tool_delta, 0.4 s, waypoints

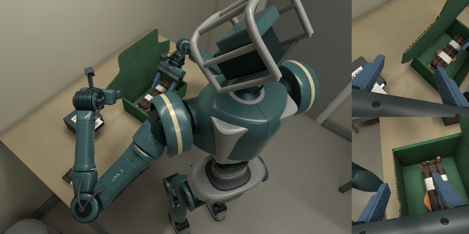R -23 832 715, -44 70 -56, -79 0 62, 68. L -226 742 617, 5 68 74, 100 1 -7, 80. Base. Camera 973, 4 82 57, 100 -5 0

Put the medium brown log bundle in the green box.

R500500500499500501500 L500500500 B496489531
